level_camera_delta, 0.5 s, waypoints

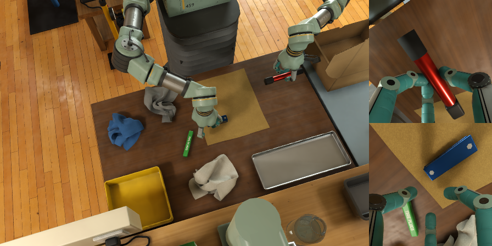R 0 1100 485, 0 100 0, 63 0 -78, 46, tips 0 -31 147, 26 16 146, -27 16 146. L 329 1079 699, 0 100 0, 29 0 -96, 12, tips 0 22 147, 6 -8 142, -5 -9 143. Base. Camera 1953, -7 91 42, 100 7 0

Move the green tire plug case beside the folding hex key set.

R435494447500426500501t500500500i500500500m500500500 L500500500500500500488t500476487i485514487m516515487 B500500500
